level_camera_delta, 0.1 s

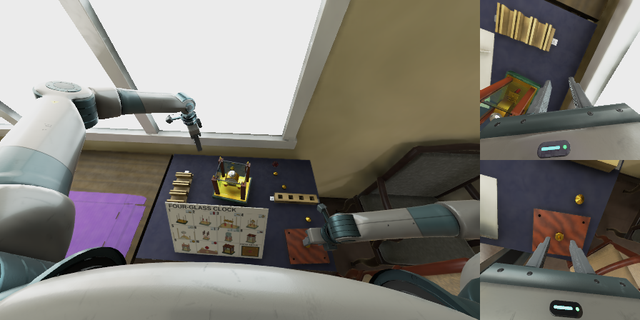R 310 768 115, 0 100 0, 100 0 3, 50. L -227 658 571, 0 100 0, -43 0 90, 46. Base. Camera 1634, 0 81 58, 100 0 0

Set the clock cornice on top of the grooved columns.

R499525500 L500500500 B500500500
